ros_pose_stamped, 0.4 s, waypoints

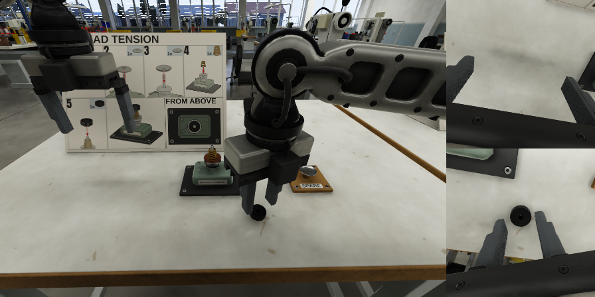R 343 -4 39, 0 0 -100, 56 -83 0, 36. L 391 305 124, 0 0 -100, 21 -98 0, 110. Base. Head 11 33. Camera 127 17 279, 82 16 -55, 19 -98 0
right_pose: {position: {x: 0.3431, y: -0.0035, z: 0.0386}, orientation: {x: -0.955, y: -0.296, z: -0.002, w: 0.001}}
right_gripper: {position: 0.0357}
left_pose: {position: {x: 0.3908, y: 0.3052, z: 0.1239}, orientation: {x: -0.995, y: -0.104, z: -0.001, w: 0.001}}
left_gripper: {position: 0.1100}
base: {forward: 0.0000, left: 0.0000, turn_left: 0.000}
head: {pan: 0.189, tilt: 0.584}

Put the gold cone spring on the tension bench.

right_pose: {position: {x: 0.3663, y: 0.0283, z: 0.1055}, orientation: {x: -0.956, y: -0.295, z: -0.002, w: 0.001}}
left_pose: {position: {x: 0.3908, y: 0.3053, z: 0.1240}, orientation: {x: -0.995, y: -0.104, z: -0.001, w: 0.001}}
base: {forward: -0.0001, left: 0.0000, turn_left: 0.000}
